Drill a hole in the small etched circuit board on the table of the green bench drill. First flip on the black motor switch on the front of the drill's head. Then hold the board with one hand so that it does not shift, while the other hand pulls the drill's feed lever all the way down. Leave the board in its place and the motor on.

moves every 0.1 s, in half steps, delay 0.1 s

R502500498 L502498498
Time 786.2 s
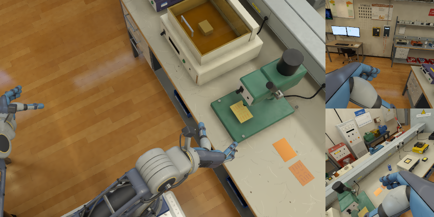C567 R526685308529548583583531453081t513490603i518589604m503590605r489590602e426683237 L391695343549562561580495441081t513510603i518411604m503411605r489410602e405667218

R502502498 L502500498
R502506498e500508500 L502506498e500508500
R500514498e500518500 L502516498e500518500
R500524498e500526500 L502524498e500526500
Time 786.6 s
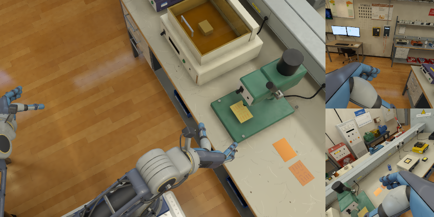C567 R526686308529549583583531453081t513490603i518589604m503590605r489590602e426683237 L391696343549562561580495441081t513510603i518411604m503411605r489410602e405668218

R502530500e500532500 L502530500e500532500
R502538498e500538500 L500536500e500538500
R502544498e500542500 L500544498e500542500
R502550498e498544498 L502550498e500542500
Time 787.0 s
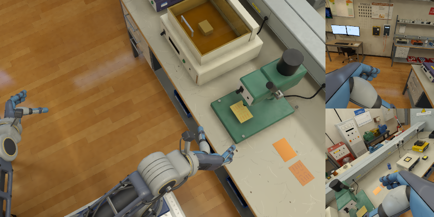C567 R526696308529549583583531453081t513490603i518589604m503590605r489590602e426692237 L391705343549562561580495441081t513510603i518411604m503411605r489410602e405677218

R502548498e498542500 L502548498e500542500
R500542498e498542500 L502540498e500540500
R500538500e500540500 L502538498e500540500
R502540500e500540500 L502538498e500540500
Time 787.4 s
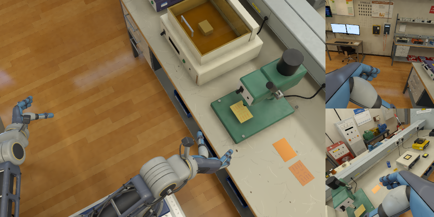C567 R526706308529548583583531453081t513490603i518589604m503590605r489590602e426702237 L391715343549562561580495441081t513510603i518411604m503411605r489410602e405686218

R502540498e500540500 L502540498e500540500
R502538498e500540500 L500538498e500540500
R502540498e500540500 L500538500e500540500
R502540498e500540500 L502538500e500540500
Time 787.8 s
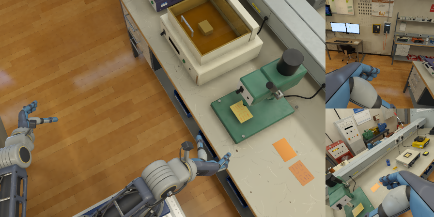C567 R526713308529548583583531453081t513490603i518589604m503590605r489590602e426708237 L391723343549562561580495441081t513510603i518411604m503411605r489410602e405692218

R500538498e500540500 L502538498e500540500
R500540498e500540500 L502540498e500540500
R502540498e500540500 L500540498e500540500
R502538498e500540500 L500538498e500540500
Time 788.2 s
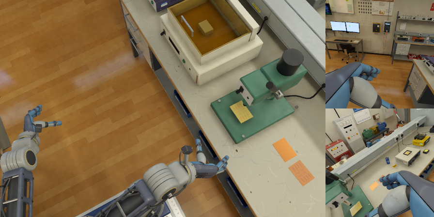C567 R526722308529549583583531453081t513490603i518589604m503590605r489590602e426717237 L391732343549562561580495441081t513510603i518411604m503411605r489410602e405701218

R502536500e502540500 L502536498e500540500
R500540500e500540500 L502538498e500540500
R500540498e500540500 L502538500e500540500
R502538498e500540500 L500538500e500540500
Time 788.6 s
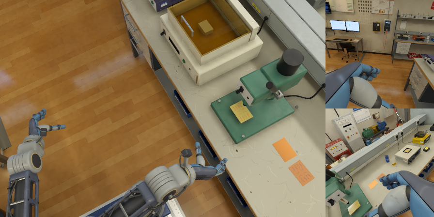C567 R526731308529549583583531453081t513490603i518589604m503590605r489590602e426726237 L391741343549562561580495441081t513510603i518411604m503411605r489410602e405710218

R502540498e500540500 L502540498e500540500
R502538498e500540500 L502538498e500540500
R502538498e500540500 L502536498e500540500
R502538500e500540500 L500538498e500540500
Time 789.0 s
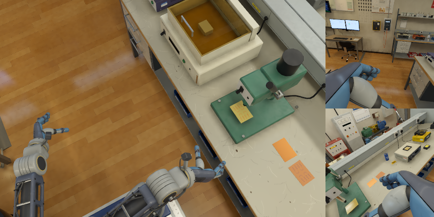C567 R526740308529548583583531453081t513490603i518589604m503590605r489590602e426735236 L391750343549562561580495441081t513510603i518411604m503411605r489410602e405719218

R500540500e500540500 L500538498e500540500
R500540498e500540500 L502540500e500540500
R502540498e500540500 L502540500e500540500
R502538498e500540500 L502538498e500540500
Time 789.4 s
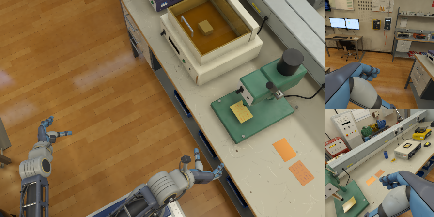C567 R526750308529548583583531453081t513490603i518589604m503590605r489590602e426746237 L391760343549562561580495441081t513510603i518411604m503411605r489410602e405730218

R502538498e500540500 L500536498e500540500
R500540498e500540500 L500538498e500540500
R500538500e500540500 L502538498e500540500
R502532500e502538502 L502532498e500540500
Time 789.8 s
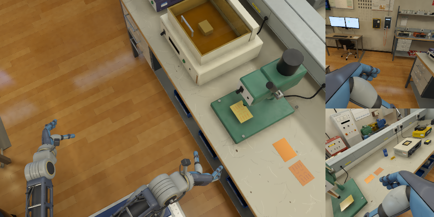C567 R526758308529548583583531453081t513490603i518589604m503590605r489590602e426754236 L391768343549562561580495441081t513510603i518411604m503411605r489410602e405739218

R502524498e504536502 L502524500e500538500
R502516498e502524500 L502516500e500526500
R502508498 L502508498e500510500
L500502498
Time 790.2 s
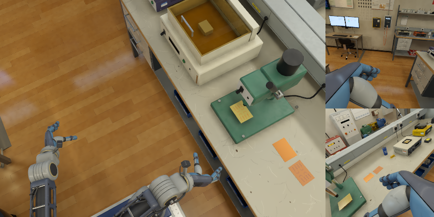C567 R526762308529548583583531453081t513490603i518589604m503590605r489590602e427760237 L391772343549562561580495441081t513510603i518411604m503411605r489410602e405744218

hold
hold
R502500500 Lt500499500i500501500m500501500r500501500
R507494507498500498500 Lt500496501i500502501r500502500
R512488519493500495500t500501500r500499500 Lt500486503i500508502m500505500r500504500
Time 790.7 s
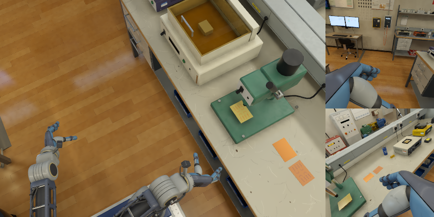C567 R526762308529549583583531453081t513490603i518589604m503590605r489590602e427759237 L391772343549562561580495441081t513510603i518412605m503411605r489410602e405744218

R521482530487500489500t500506502i500497501m500498500 Lt500498501i500503501m500504500
R528476540483498486500t500502501i500498501m500497500r500498500 L504498500t500499500i500503500m500505500r500504500
R532470545481498486500r500498500 L518500500504504502500t500495500i500502500m500501500r500503500
R535468549480498484500t500501500i500499500m501500500r500497500 L534502503509508505500t500497500i500503500m500504500r500504500
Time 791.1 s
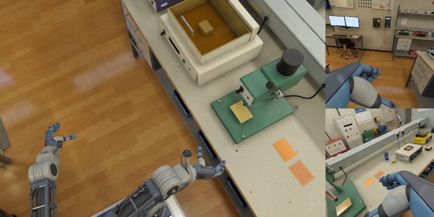C567 R530759314532553578585520452081t513493604i518587605m503588605r489589602e430755243 L391772343549562561580495441076t513505605i518416606m503415605r490414602e405744218

R537468551478498482500t500507502i500497501m500499500r500498500 L559504509513512509500t500489501i500506501m500504500r500503500
R537468551478498482500t500502500i500498500m500497500r500498500 L579504511517516511500t500502499i500503500m500504500r500504500
R537468551478498484500t500509501i500498500 L592506514521520512500t500499500i500501500r500503500
R537468549480500484500t500499499i500500499m500496500r500497500 L600506515521522512500t500486500i500508500m500505500r500505500
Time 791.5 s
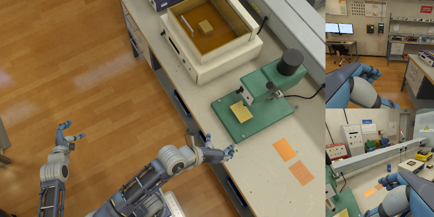C567 R539751327539562568587499451075t513497605i518582606m504585605r490585602e438746257 L405773346551559562574507433065t513498606i518422606m503420605r490419602e405745217

R537468549480500484500t500507501i500501500r500498500 L604508517521522512500t500500499i500502499m500504500
R537468549478498484500t500517501i500495501m500494501r500497500 L604506517521522512500t500502499i500501499m500505500r500505500
R536468547478498482500t500498499i500503498m500498500 L602508517519522512500t500506499m500501500r500503500
R536468547478498482500t500495499m500498500r500497500 L602508517519522510500t500492500i500506500m500504500r500504500
